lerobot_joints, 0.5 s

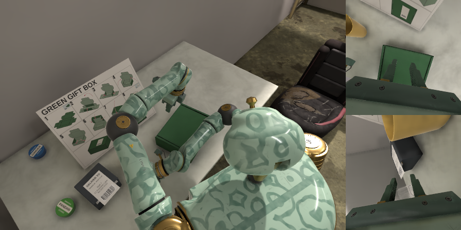R joints 78 -4 -104 101 16 -39 -9, 333 271 1010, 22 90 -37, -5 -37 -93, 36. L joints 113 4 -98 76 -118 109 66, 518 -9 1130, 18 10 -98, 50 -87 1, 34. Torso joints 364. Base. Camera -21 263 1835, 55 -29 -79, -48 -88 -1
{"right_j1.pos": 78.1, "right_j2.pos": -3.6, "right_j3.pos": -104.4, "right_j4.pos": 101.0, "right_j5.pos": 15.9, "right_j6.pos": -39.0, "right_j7.pos": -9.5, "right_grip.pos": 33, "left_j1.pos": 113.4, "left_j2.pos": 3.8, "left_j3.pos": -98.1, "left_j4.pos": 75.8, "left_j5.pos": -118.1, "left_j6.pos": 108.9, "left_j7.pos": 65.7, "left_grip.pos": 31, "t1.pos": 363.5, "forward.pos": 0.0, "left.pos": 0.0, "turn_left.pos": 0.0}

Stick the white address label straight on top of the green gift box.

{"right_j1.pos": 72.9, "right_j2.pos": -7.5, "right_j3.pos": -102.8, "right_j4.pos": 96.4, "right_j5.pos": 13.0, "right_j6.pos": -39.6, "right_j7.pos": -8.5, "right_grip.pos": 33, "left_j1.pos": 113.4, "left_j2.pos": 3.9, "left_j3.pos": -98.1, "left_j4.pos": 76.0, "left_j5.pos": -118.1, "left_j6.pos": 108.8, "left_j7.pos": 65.8, "left_grip.pos": 31, "t1.pos": 363.5, "forward.pos": 0.0, "left.pos": 0.0, "turn_left.pos": 0.0}
